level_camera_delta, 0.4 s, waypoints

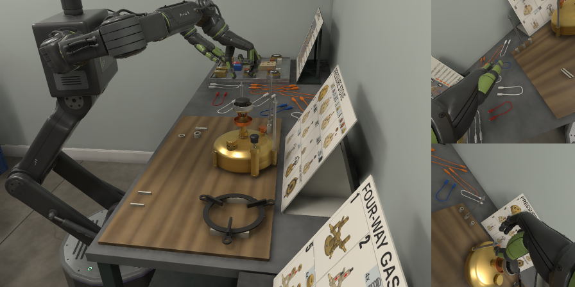R 65 345 1122, 6 99 -11, 99 -5 14, 38, tips 15 20 124, 24 73 125, 6 74 125, -10 40 66, -22 39 59. L -65 416 1437, -4 100 1, -98 -4 19, 30, tips 55 -104 74, 27 -144 97, 5 -153 102, -18 -145 97, -40 -123 85. Base. Camera 601, -3 46 89, 100 5 0

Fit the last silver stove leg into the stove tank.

R592486604512517506500t500500500r500500500l500500500 L501501501500500500499t500500500i500501500m500501501l500500500 B500500500
